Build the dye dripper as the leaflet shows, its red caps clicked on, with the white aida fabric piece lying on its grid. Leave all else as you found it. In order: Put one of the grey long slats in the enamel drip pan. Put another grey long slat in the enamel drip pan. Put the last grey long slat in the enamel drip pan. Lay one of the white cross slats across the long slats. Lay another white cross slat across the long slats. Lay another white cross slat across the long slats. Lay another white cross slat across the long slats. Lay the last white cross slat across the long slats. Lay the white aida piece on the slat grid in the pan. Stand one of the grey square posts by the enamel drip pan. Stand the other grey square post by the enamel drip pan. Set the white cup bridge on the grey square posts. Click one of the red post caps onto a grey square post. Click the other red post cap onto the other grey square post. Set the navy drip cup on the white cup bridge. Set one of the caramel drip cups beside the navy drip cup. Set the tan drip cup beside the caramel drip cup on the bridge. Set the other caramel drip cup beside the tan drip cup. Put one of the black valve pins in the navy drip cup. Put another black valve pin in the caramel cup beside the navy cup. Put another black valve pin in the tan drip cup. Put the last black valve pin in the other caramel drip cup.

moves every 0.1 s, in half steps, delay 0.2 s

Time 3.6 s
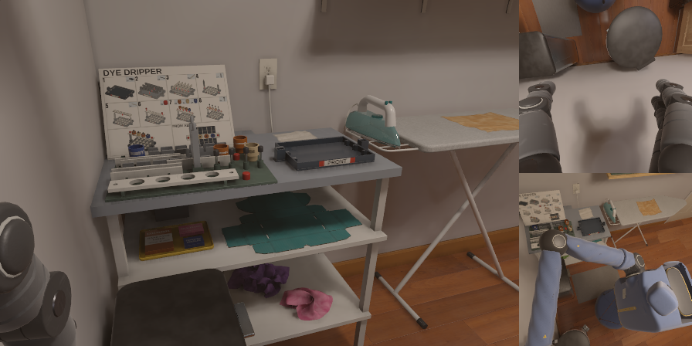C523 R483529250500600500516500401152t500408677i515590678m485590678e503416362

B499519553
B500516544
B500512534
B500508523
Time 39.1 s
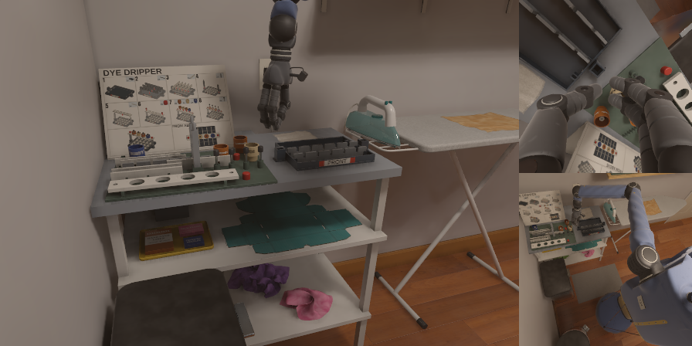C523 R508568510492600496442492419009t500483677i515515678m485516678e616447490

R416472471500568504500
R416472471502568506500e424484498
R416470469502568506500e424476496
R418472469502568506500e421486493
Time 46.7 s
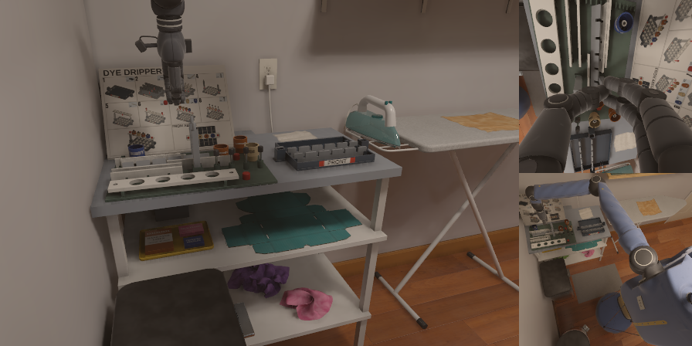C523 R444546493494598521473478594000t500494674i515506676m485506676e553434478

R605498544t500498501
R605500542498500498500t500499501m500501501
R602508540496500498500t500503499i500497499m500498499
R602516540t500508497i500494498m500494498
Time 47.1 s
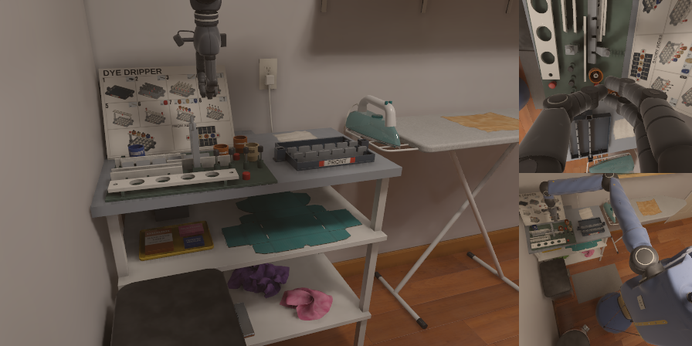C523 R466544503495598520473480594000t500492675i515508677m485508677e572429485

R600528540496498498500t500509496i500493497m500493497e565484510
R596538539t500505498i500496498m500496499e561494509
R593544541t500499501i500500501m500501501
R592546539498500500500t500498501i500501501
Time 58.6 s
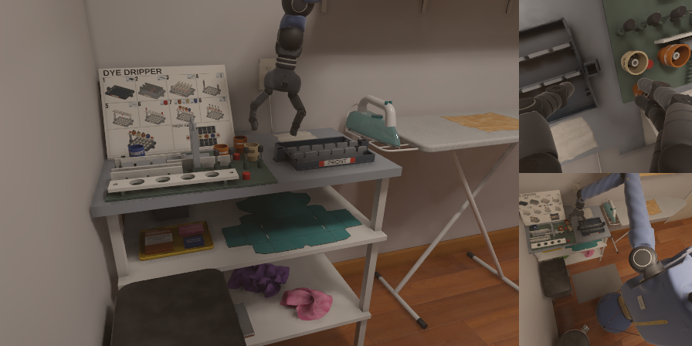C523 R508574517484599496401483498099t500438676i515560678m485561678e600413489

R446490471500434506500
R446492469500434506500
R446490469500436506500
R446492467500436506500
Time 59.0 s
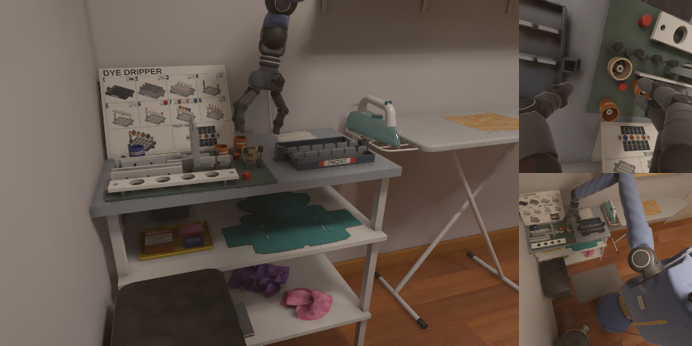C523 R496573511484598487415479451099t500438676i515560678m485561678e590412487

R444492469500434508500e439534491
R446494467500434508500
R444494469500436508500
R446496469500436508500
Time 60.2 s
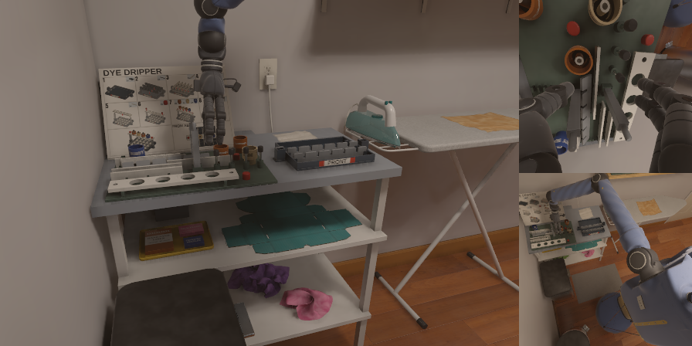C523 R463575493497597474532477408099t500438676i515560678m485561678e557430480

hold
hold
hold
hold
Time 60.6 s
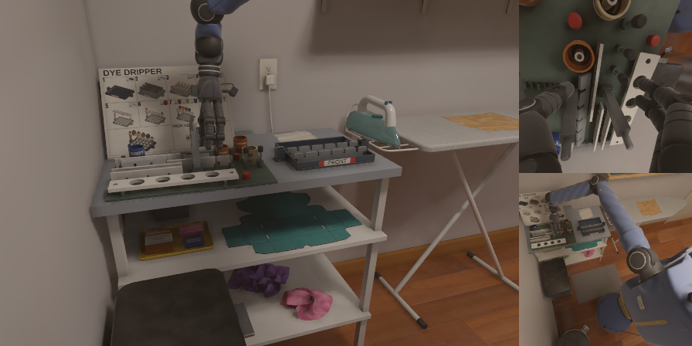C523 R462578492497597474536477410099t500438676i515560678m485561678e555433479

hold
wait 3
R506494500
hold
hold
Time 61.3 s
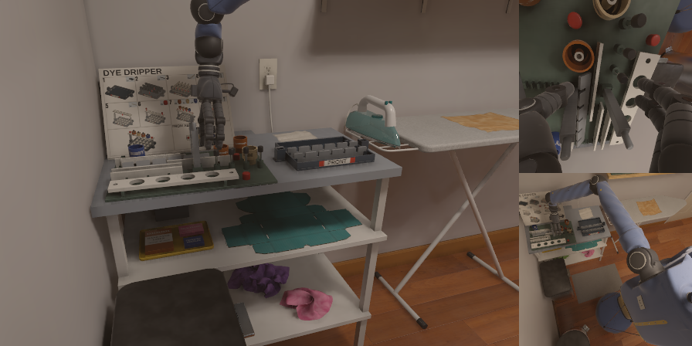C523 R462578492497597474536477410099t500438676i515560678m485561678e555433479

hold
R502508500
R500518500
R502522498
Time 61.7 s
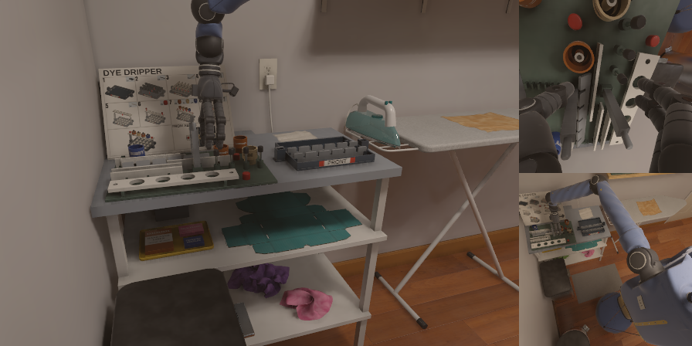C523 R462578492497597474536477410099t500438676i515560678m485561678e555432479

R504520500
R504520500500500500500
R504518498
R504514494
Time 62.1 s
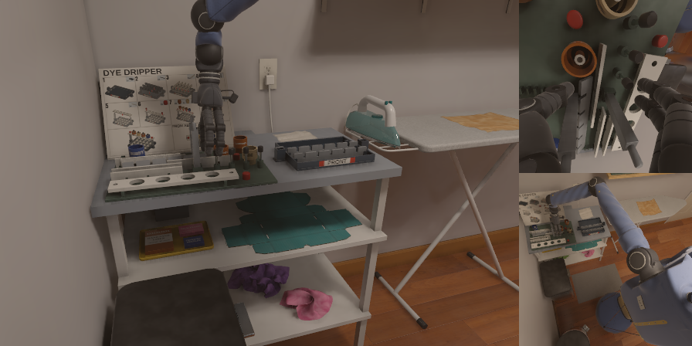C523 R462583493497597474536477410099t500438676i515560678m485561678e553435479

R504510494
R506506492
R507500490
R507496488
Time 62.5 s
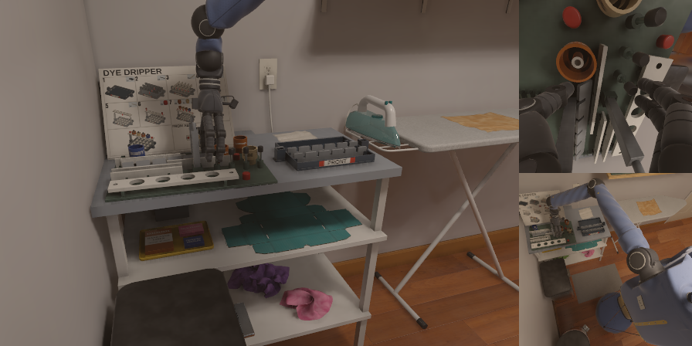C523 R462587492498597474536477410099t500438676i515560678m485561678e552438478

R505496486
R505496488
R505496490
R505496490
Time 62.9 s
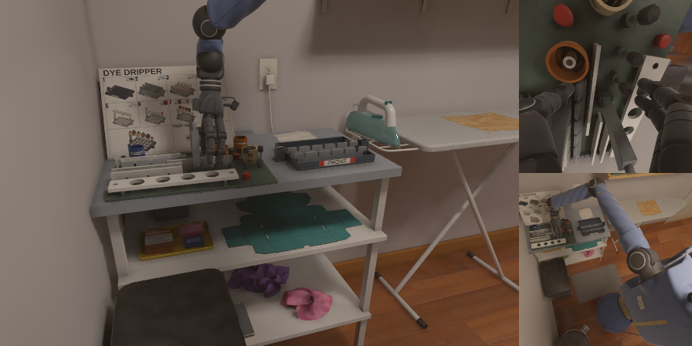C523 R463587489497597474536477410099t500438676i515560678m485561678e552437478

R505496490
R506496492
R506496492
hold
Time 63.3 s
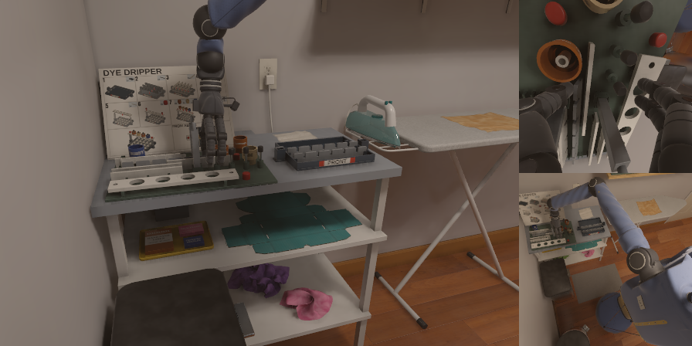C523 R464587487498597474536477410099t500438676i515560678m485561678e553436479

R504496494
R504496494
hold
R504496498
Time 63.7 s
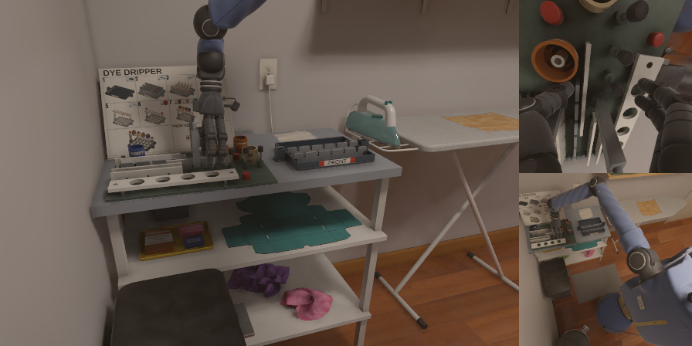C523 R464587486498597474536477410099t500438676i515560678m485561678e553435479

R504496498
hold
hold
Rt500502500i500499500m500499500
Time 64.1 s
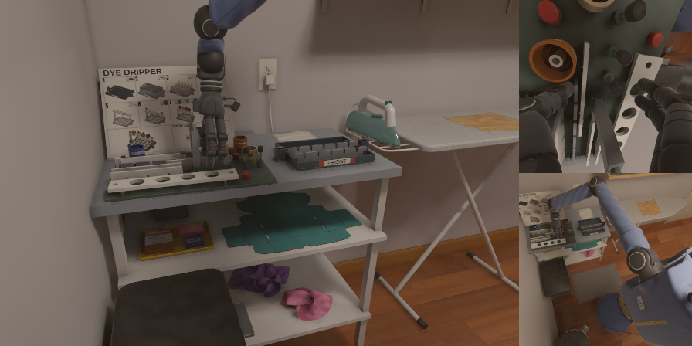C523 R464587486498597474536477410099t500438676i515560678m485561678e553435479

R500492502t500510500i500491500m500491500
R498486504t500512500i500488500m500488500
R500478506t500510500i500488500m500488500
R502470506t500506500i500488500m500488500
R502460502t500510500i500488500m500488500
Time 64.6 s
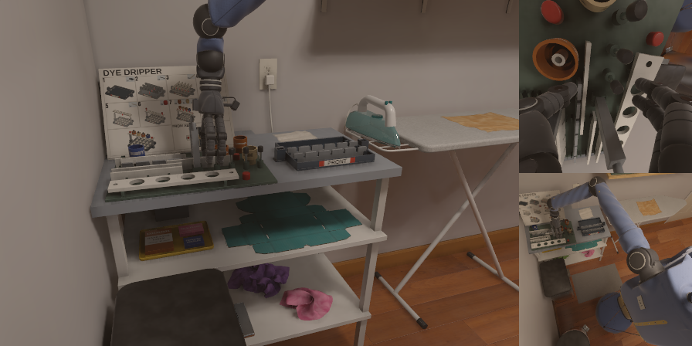C523 R463586486497597474536477410085t500446676i515553678m485554678e553435479

R502452498t500511500i500488500m500488500
R502450498t500512500i500488500m500488500
R500448498500500498500t500512500i500488500m500488500
R496438498t500512500i500488500m500488500
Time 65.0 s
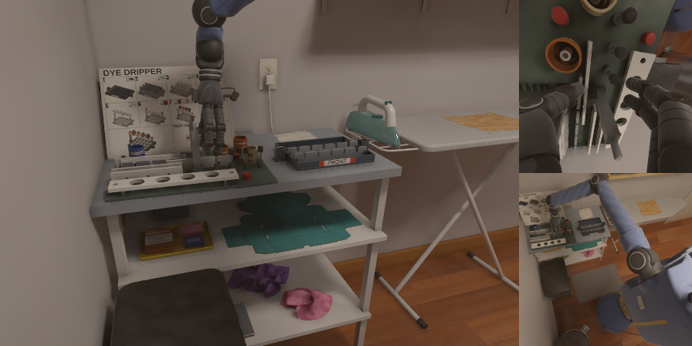C523 R463579487497597474536477410060t500457677i515539678m485540678e556431480

R492422496502502500500t500512500i500488500m500488500
R490406499t500512500i500488500m500488500e510490503
R482398497502502498500t500511500i500494500m500494500e504504504
R458416494506502498500t500505500i500494500m500495500
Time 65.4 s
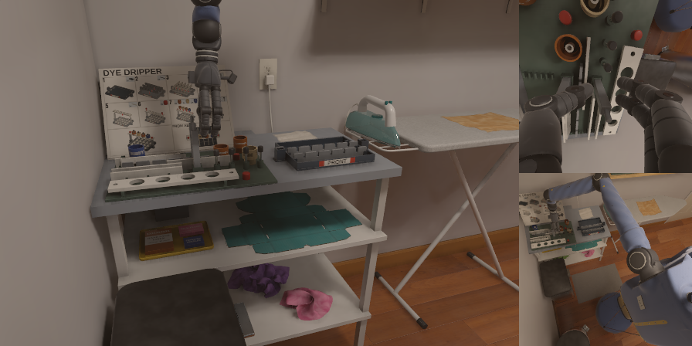C523 R462565487497597475535478409032t500471677i515525678m485526678e559426481

R432448494512504495500i500499500m500499500
R413498491514506495500t500503499i500496499m500496499
R413544491516506495500t500502500i500499500m500498500
R423574492514506497500t500504499i500496499m500497499
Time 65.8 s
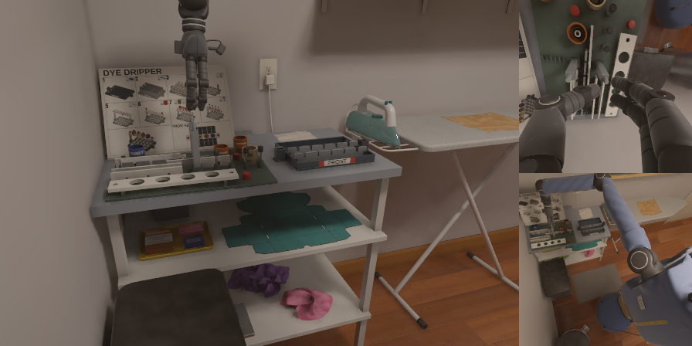C523 R453548487497598480533482407015t500480677i515518678m485519678e557428480

R433582492514504499500t500507497i500494498m500494498
R444580493514504499500t500500501i500501500m500499500
R452578493512504499500t500498501i500502501m500501501
R460570494510504501500
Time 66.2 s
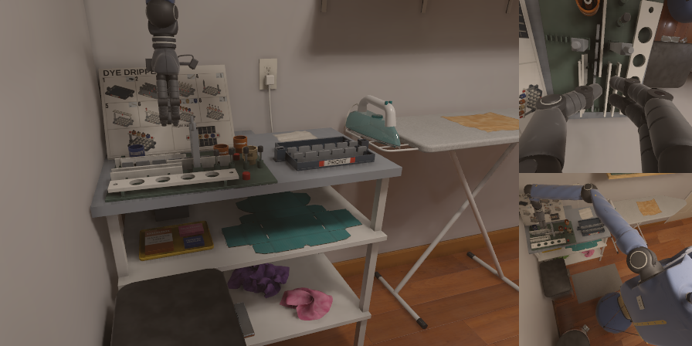C523 R435562487499599489529490405008t500484675i515514677m485515677e539446471

R468558496510502501500
R480540497
R490528497506502502500
R498512498
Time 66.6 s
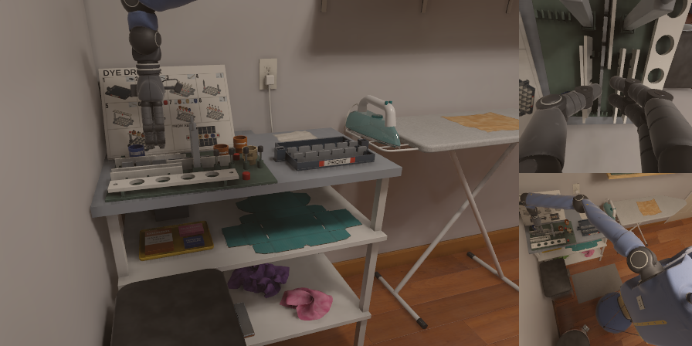C523 R425577486500600495527495404010t500482676i515516678m485516678e527459461

R504502498502500500500
hold
hold
hold
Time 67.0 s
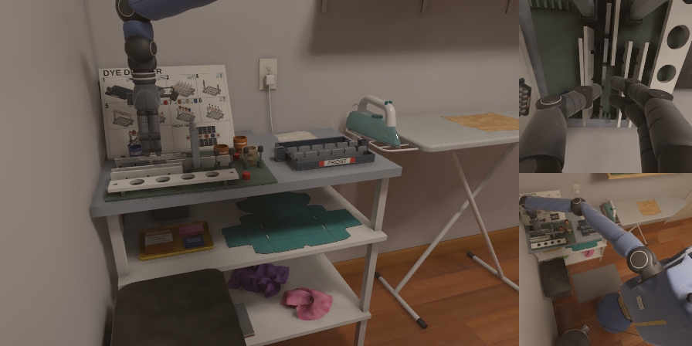C523 R423581486500600497526497403011t500482676i515516678m485516678e524461458

hold
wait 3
R504488498500512502500i500501500m500501500
R506482498500526502500e492498494
R508482500502538500500
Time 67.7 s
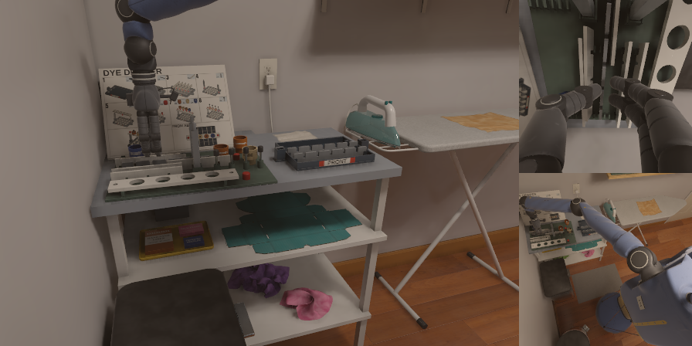C523 R423581486500600497525498403011t500482676i515516678m485516678e524461458

R506486500502548502500
R506492498502560502500
R508496500502568502500
R506496498502570504500
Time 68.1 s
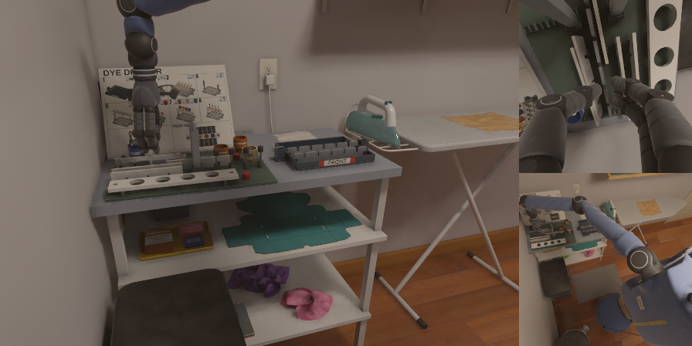C523 R424578486498600499493499400012t500482676i515517678m485517678e526459460

R506496500502570504500
R508496500502570504500
R508496498504570506500
R506496498502570506500
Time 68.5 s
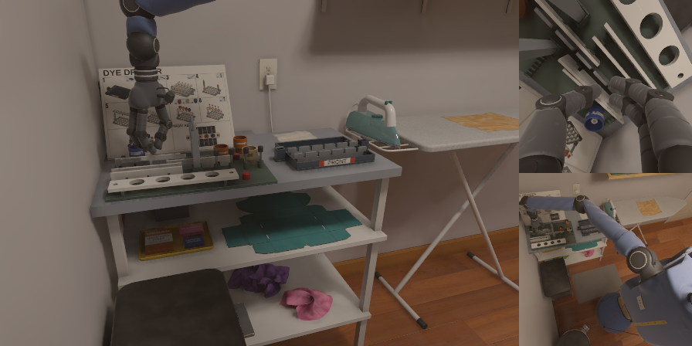C523 R424578486497600502444500417012t500482676i515517678m485517678e529459463

R506496498502570506500
R506498498502570508500
R506498498502570508500
R508496500502570508500
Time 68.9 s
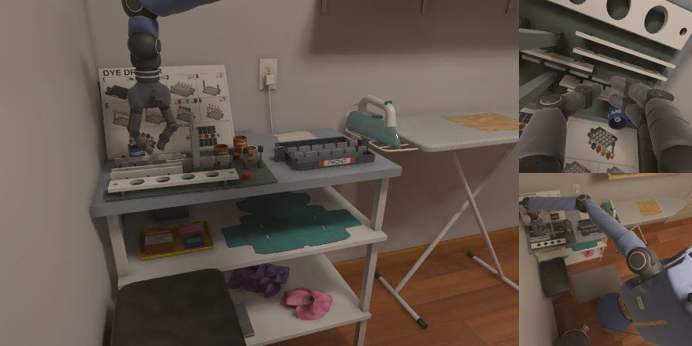C523 R425578486495600507410498457012t500482676i515517678m485517678e532459465

R506494500502570508500
R506496500500570508500
R506496498501570510500
R506498498503570510500
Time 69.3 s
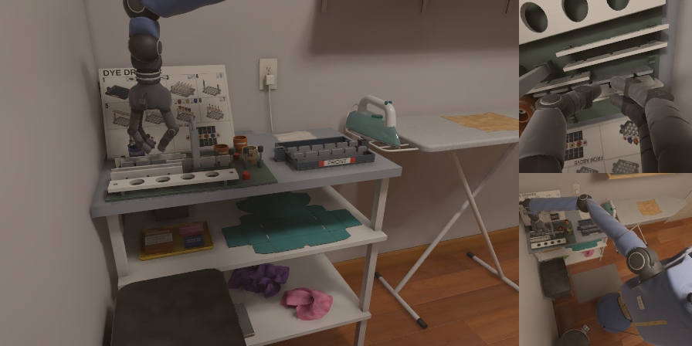C523 R425578487494599511401493509012t500482676i515517678m485517678e534460466

R506496500503570510500e489514491
R506496498503570510500
R506494500503568512500
R506498498501566512500
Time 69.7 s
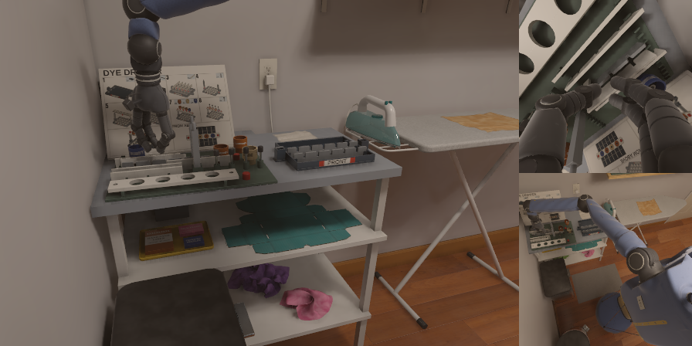C523 R426579487494599516420486558012t500482676i515517678m485517678e535460466

R506500500501562512500
R506504498503554510500
R504510498502544508500
R504514498500530506500
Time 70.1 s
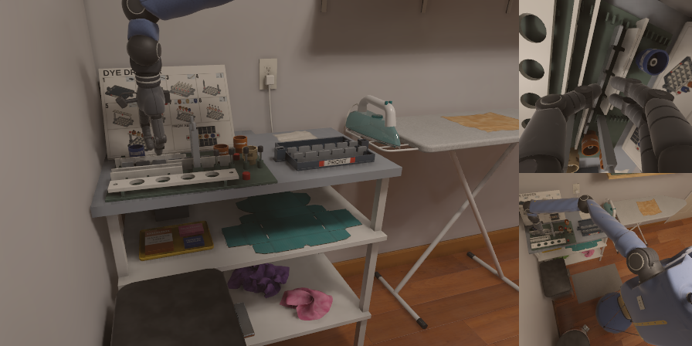C523 R426579487494598519457480588012t500482676i515517678m485517678e536462466

R504512500500518504500
R504506500500508502500
hold
hold
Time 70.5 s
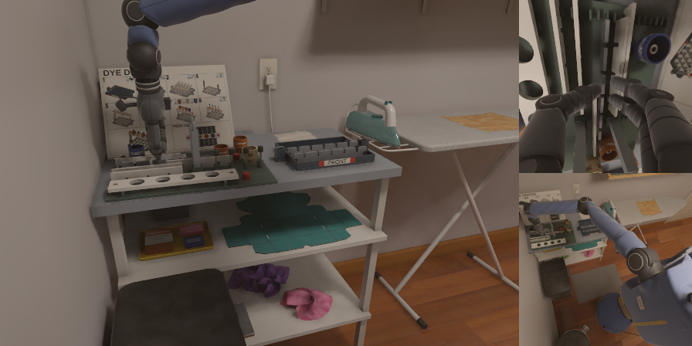C523 R426583487495598521476479595012t500482676i515517678m485517678e535465465

hold
R504502498
R504510500
R504518500
R504520500502502500500
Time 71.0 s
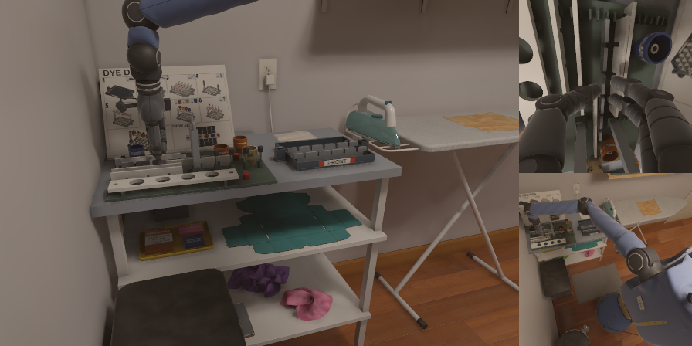C523 R426583487495598521476479595012t500482676i515517678m485517678e535465465

R504516498
R502506498
hold
R504496498
